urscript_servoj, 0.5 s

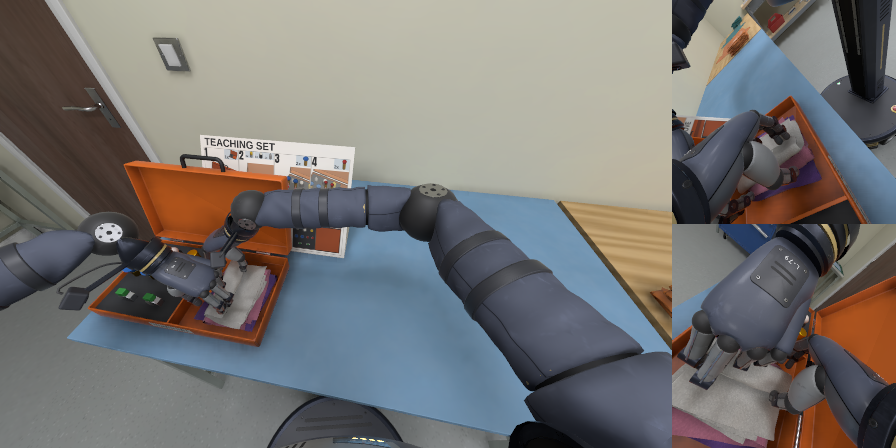R joints 83 -6 -94 77 77 -49 11, 459 241 56, 0 0 -100, 25 97 0, 44, tips 15 17 124, 24 76 125, 6 76 125, -10 40 66, -21 39 60. L joints 67 78 -77 119 116 -69 -71, 361 262 56, 0 0 -100, 22 98 0, 43, tips 15 -18 125, 24 -76 126, 6 -76 125, -10 -40 66, -21 -39 60. Torso joints 618. Base. Head -3 46. Camera 131 -3 531, 70 -4 -72, -5 -100 0
servoj([1.4522, -0.1087, -1.6408, 1.3462, 1.3494, -0.8514, 0.1988]) # right
rq_move(139) # right
set_thumb([0.015, 0.017, 0.124]) # right
set_index([0.024, 0.076, 0.125]) # right
set_middle([0.006, 0.076, 0.125]) # right
set_ring([-0.010, 0.040, 0.066]) # right
set_little([-0.021, 0.039, 0.060]) # right
servoj([1.1661, 1.3664, -1.3447, 2.0693, 2.0282, -1.1964, -1.2394]) # left
rq_move(140) # left
set_thumb([0.015, -0.018, 0.125]) # left
set_index([0.024, -0.076, 0.126]) # left
set_middle([0.006, -0.076, 0.125]) # left
set_ring([-0.010, -0.040, 0.066]) # left
set_little([-0.021, -0.039, 0.060]) # left
set_torso([0.618])
set_base([0.000, 0.000, 0.0000])
set_head([-0.0510, 0.8001])

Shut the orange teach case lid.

servoj([1.4832, -0.0027, -1.6026, 1.4933, 1.3468, -0.9004, 0.2417]) # right
rq_move(161) # right
set_thumb([0.015, 0.021, 0.124]) # right
set_index([0.024, 0.072, 0.125]) # right
set_middle([0.006, 0.072, 0.125]) # right
set_little([-0.021, 0.039, 0.059]) # right
servoj([1.2068, 1.3190, -1.3119, 2.1432, 2.0108, -1.2029, -1.0903]) # left
rq_move(165) # left
set_thumb([0.015, -0.022, 0.125]) # left
set_index([0.024, -0.071, 0.126]) # left
set_middle([0.006, -0.072, 0.125]) # left
set_base([0.000, 0.000, 0.0001])
